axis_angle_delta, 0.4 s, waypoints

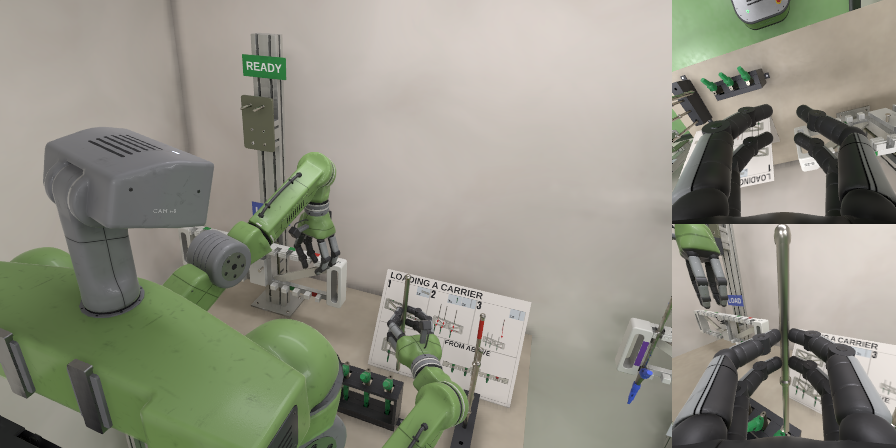R 583 -224 373, 85 52 0, 52 -85 0, 5, tips 18 -10 146, 18 12 146, -18 12 146, -18 -10 146. L 649 29 413, 0 0 -100, 29 96 0, 26, tips 18 21 147, 18 -21 146, -18 -21 146, -18 21 146. Base. Camera -274 -407 1056, 82 34 -46, 39 -92 2

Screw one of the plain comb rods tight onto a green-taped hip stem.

right position: 1.7 10.9 -0.7; rotation: -0.13 -0.60 0.79 0.2; gripper: 0.0; thumb: 0.0 1.3 -0.6; index: 0.0 -2.0 -0.9; middle: 0.0 -1.9 -0.9; ring: 0.0 1.8 -0.8
left position: 0.0 0.0 0.0; gripper: 2.6; thumb: 0.0 0.0 0.0; index: 0.0 0.0 0.0; middle: 0.0 0.0 0.0; ring: 0.0 0.0 0.0
base: 0.0 0.0 0.0
